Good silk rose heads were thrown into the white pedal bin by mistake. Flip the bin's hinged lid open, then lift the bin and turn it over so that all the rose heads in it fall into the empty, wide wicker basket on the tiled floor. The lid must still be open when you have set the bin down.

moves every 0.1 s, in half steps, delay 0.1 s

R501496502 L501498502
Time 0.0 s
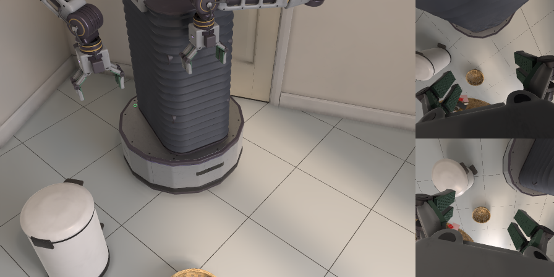C544 R419691499500600500588500547112e351571538 L500690531501600500588499547112e589640575

R501500502 L501500502
R501508502e498516496 L501510502e500512500
R499522503e499528498 L501522502e500526500
R500534504e500540500 L502534504e500538500
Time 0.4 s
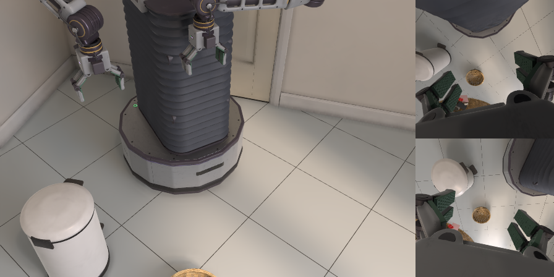C544 R419693499500600501588500547112e351572538 L500691531501600500588499547112e589641575

R501542502e500548496 L501542502e500544500
R501550502e499554492 L501552502e498550501
R501550502e499554492 L501552502e498550501
R501546502e498552496 L501546502e500546500
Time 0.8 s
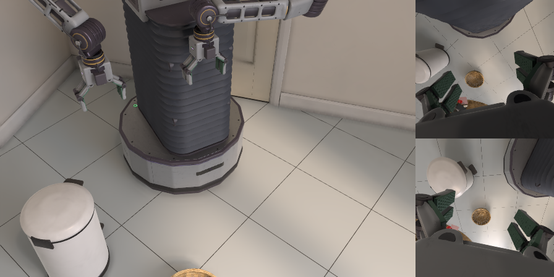C544 R419703499500600501588500547112e351581538 L500702531501600500588499547112e589650575

R501542502e499550498 L501542502e500546500
R501542502e499550498 L499542503e500546500
R502542504e499550498 L499544503e500548500
R501542502e499548498 L501542502e500546500
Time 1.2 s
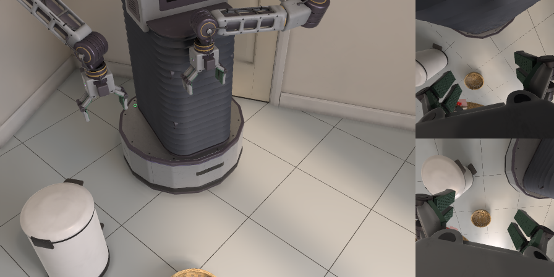C544 R419713499500600501588500547112e351591537 L500712531501600500588499547112e589660575

R499542503e499548498 L501542502e500546500
R499540503e499546498 L501540502e500544500
R501538502e499546498 L501540502e500544500
R501540502e499546498 L501540502e500544500
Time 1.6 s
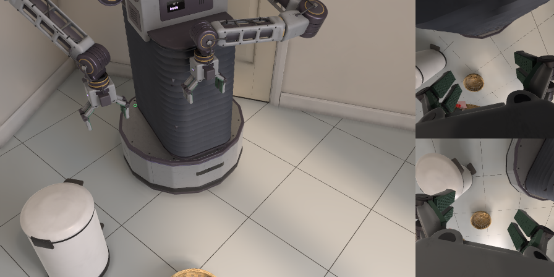C544 R419722499500600501588500547112e351600537 L500721531501600500588499547112e589670575

R501540502e499548498 L501540502e500544500
R501538502e499546498 L499540503e499544498
R501538502e499546498 L499538503e500542500
R501536502e500544500 L501536502e500542500
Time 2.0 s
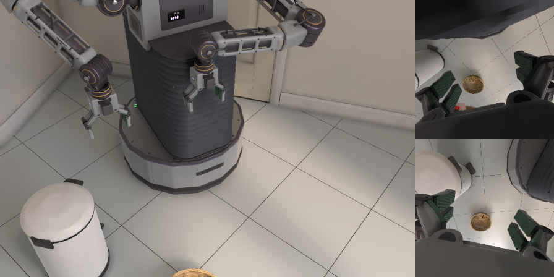C544 R419731499500600501588500547112e351609537 L500730531501600500588499547112e589679575

R501526502e500538504 L501528502e501538497
R501512502e500524504 L501514502e499524498
R499502503
hold
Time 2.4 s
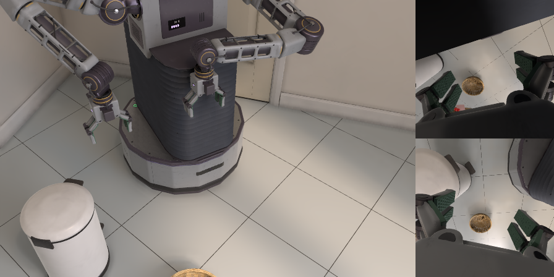C544 R419736499500600501588500547112e351616539 L500735531501600500588499547112e589686575

hold
hold
hold
R489508500500506500500 L517504504495502498500
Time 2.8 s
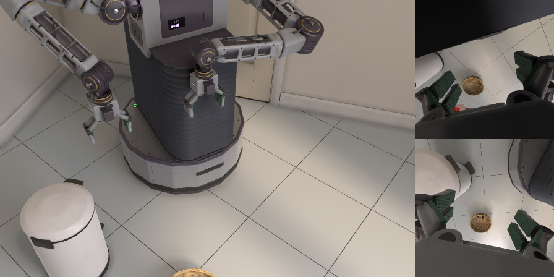C544 R419736499500600501588500547112e351616538 L500735531501600500588499547112e589686575

R476522500502512499500 L537512506492506497500
R457540497506520499500 L565522509489508494500
R442554497508526499497 L583528510483510492500
R430564495509532501500 L595532514480512489500
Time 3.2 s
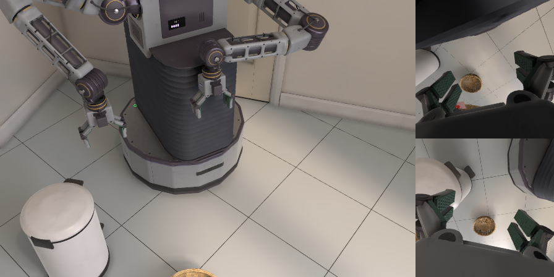C544 R413743498500600504593498538112e351617538 L509739532504600494590499543112e594686580

R426566495509534501500 L600534514479514487500e562484582
R425568493510534502497 L604536514479514487500e558482590
R425570493510534502493 L606536513479514487494e552482595
R426570495510534502500 L606534513478512485500e545484598
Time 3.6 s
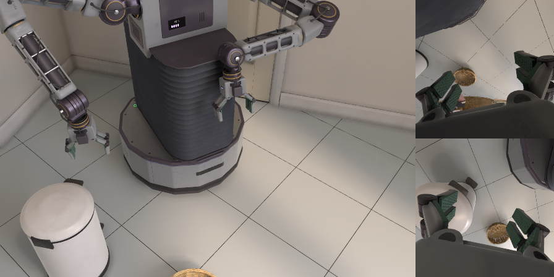C544 R397757497502599511599497514104e349622536 L530746535511597478594497534112e607683597

R426568495510534502500 L603534512480512485490e538486599
R429564496509532505500 L604534514480512485500e530486600
R435558495509528505500 L604536514480512485493e523486599
R448544496506522504500 L604534514480512485500
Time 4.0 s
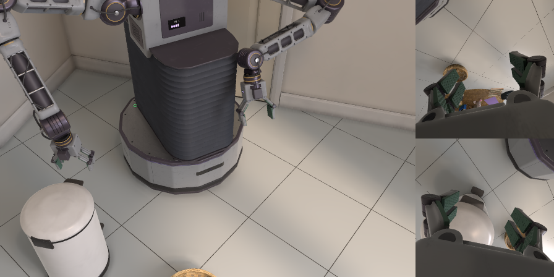C544 R382772496504598518599498490102e347632532 L552754537518591463596491526098e616680618

R465530500503516503500 L604534514482512484493
R485512500501508502500 L604534514481512482500
L604536514479512483493
R500496500 L602536515479510483500
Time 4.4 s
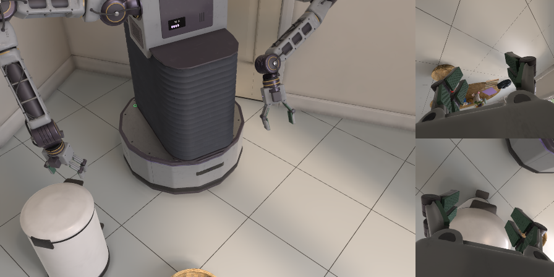C544 R376778495504598520598500480102e346637531 L574761540525583450597482519085e618677639

L606534513481510482493e494486557
L605534511481510482500
L603534512481510482493
L602538515481508482500
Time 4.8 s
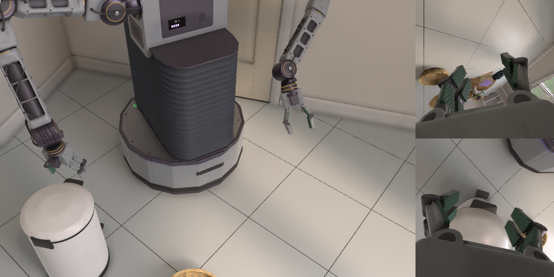C544 R376778495504598520598500480102e346637531 L596769542531572437595472514071e617674652

L604536514483508481494
L604534514483508481500
L601532513482508479496
L597532513483506481500e499514494
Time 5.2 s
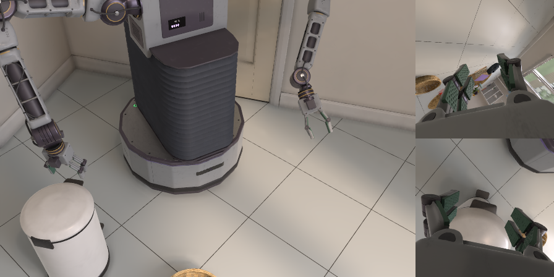C544 R376778495504598520598500480102e346637531 L618777545535559427591460512059e616675658

L596532511483506481500
L595530509483504481500
L592530512485504480500
L576524509487504484500
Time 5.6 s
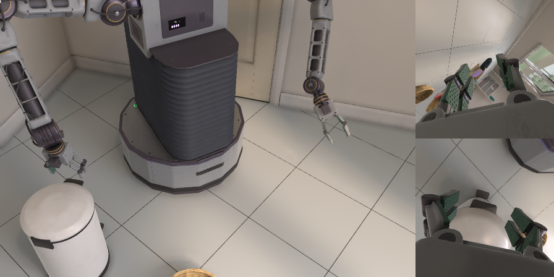C544 R376778495504598520598500480102e346637531 L637784547539545420585450513057e615678657

L557518506491502489500
L531508502495500493500
L514500503497500497500
hold
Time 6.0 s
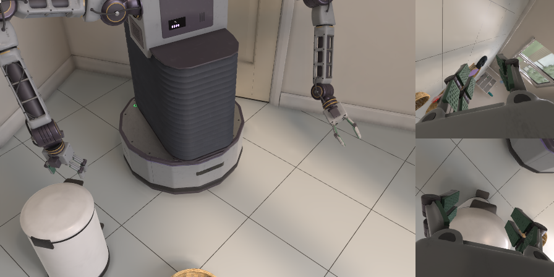C544 R376778495504598520598500480102e346637531 L648787548540537416582444514057e615683653

hold
hold
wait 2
L500494500
R499496503
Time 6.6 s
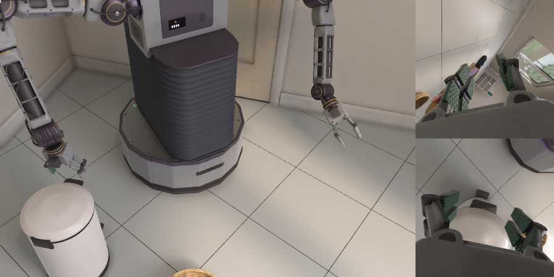C544 R376778495504598520598500480102e346637531 L648787549540537416582444515057e615683653

L500496500
R500496500
hold
R501502502
R500514504
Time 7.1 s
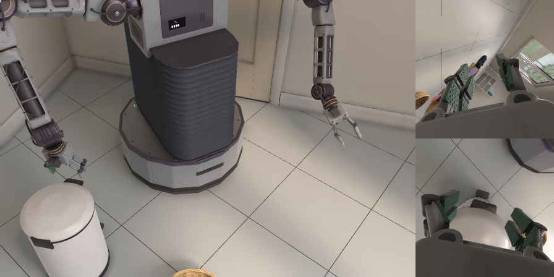C544 R376778495504598520598500480102e346637531 L648787548540537416582444515057e615683653

R501530508
R503546512
R503558516
R503564518500498500500
